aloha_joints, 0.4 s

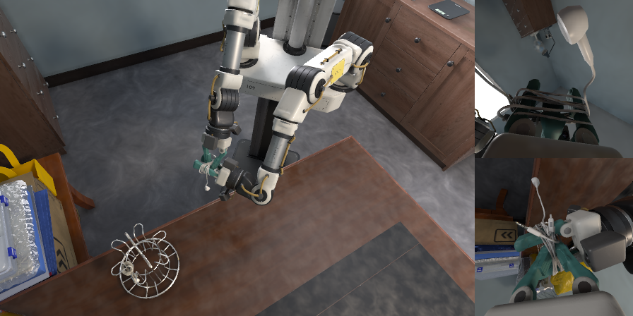R joints -16 21 -10 124 -36 3 55, 501 -144 241, 55 -2 -84, 17 98 9, 0. L joints -30 76 -18 65 -64 -97 8, 501 -172 238, -17 -98 8, 81 -9 57, 43. Torso joints 708. Camera 940 8 948, -56 -10 -82, -26 96 6
[-0.515, 1.321, -0.308, 1.142, -1.123, -1.688, 0.132, 0.60, -0.277, 0.359, -0.174, 2.172, -0.632, 0.049, 0.956, 0.00, 0.708]

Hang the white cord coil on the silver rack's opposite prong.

[-0.516, 1.320, -0.308, 1.144, -1.123, -1.687, 0.132, 0.46, -0.268, 0.345, -0.163, 2.178, -0.632, 0.058, 0.951, 0.00, 0.708]
